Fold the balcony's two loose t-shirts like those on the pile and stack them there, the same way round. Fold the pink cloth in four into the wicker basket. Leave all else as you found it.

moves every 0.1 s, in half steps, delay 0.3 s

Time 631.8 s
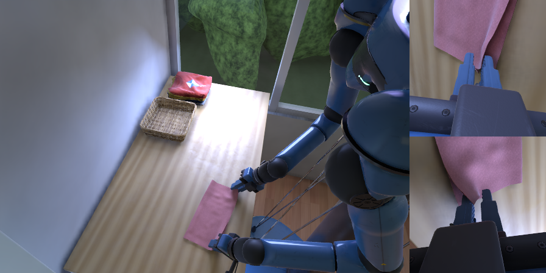C548 R537754403440580509425441531014e631679443 L513754343452580536575559469018e613675309

hold
R510498495496500495500 L512500496500502496500
R522498490494498491500 L522498490499502490503
R528494489491496488503 L528494489498502485500
R527488491488496485500 L526488488498504480504
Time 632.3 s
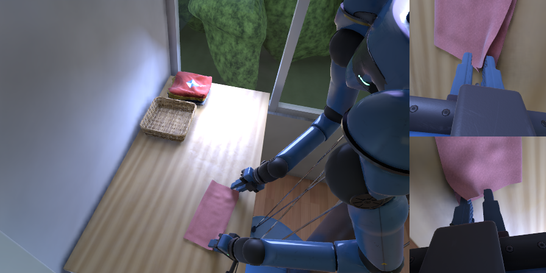C548 R537754402441580508425442531018e631679443 L513754343452580536575558469018e613675309

R522476495487498483500 L517478487495504478500
R516466501491500480505 L508466491494502480500
R510462504493500481500 L504460493493500481500
R507460504493500484500 L500460496493498484500
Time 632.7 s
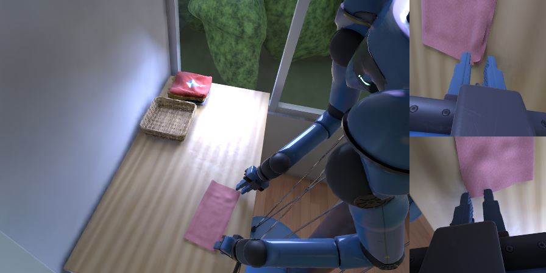C548 R543752400449586501419452534020e635677444 L519752340464586536581548467022e615674313

R501460506496500488500 L497462498493500489503
R496462507499500490500 L494462501494500491504
R493464507499500490500 L489462503495500492500
R491464506498502492503 L486464503495500492500
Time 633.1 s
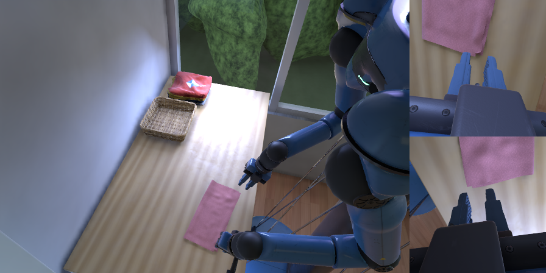C548 R545742401461592495413466536023e640677438 L520743339476592530587535464025e612675312

R490472505499502494500 L486472503497500493500
R491480504499500494500 L489480503499500494500
R496488502 L494490501
R499496502
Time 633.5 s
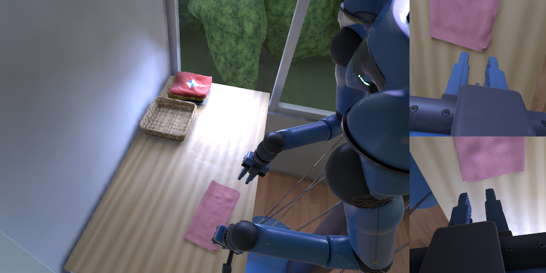C548 R544735403467594494412471537023e639678434 L518735339480594527588529463026e609677311

hold
hold
hold
hold
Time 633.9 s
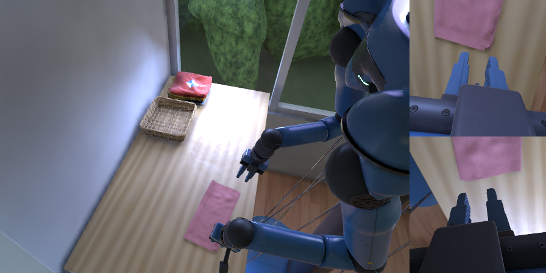C548 R543734403469595494411473537026e637679432 L516734340482595527589527463026e606679311

B500499502
B498496508
B495491516
B493485524
B491480532
